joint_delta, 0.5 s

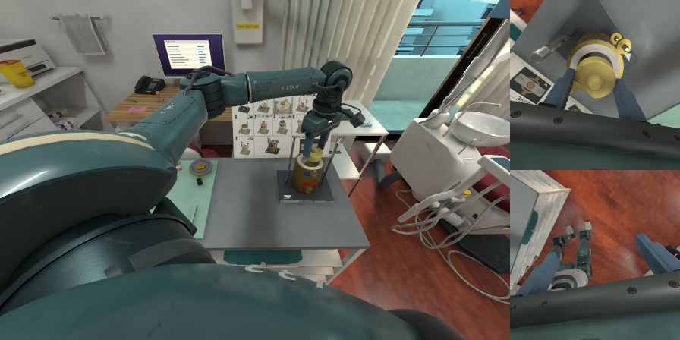R joints -14 134 42 93 -45 104 -148, 373 -303 476, 0 0 -100, 0 -100 0, 110. L joints 87 37 -84 79 -93 94 -62, 546 219 180, -1 -1 -100, -98 22 0, 56. Torso joints 487. Base. Head 42 45. Camera 90 55 537, 52 47 -71, 67 -74 0

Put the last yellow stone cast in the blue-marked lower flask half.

L493502498502495492502492 B500500500
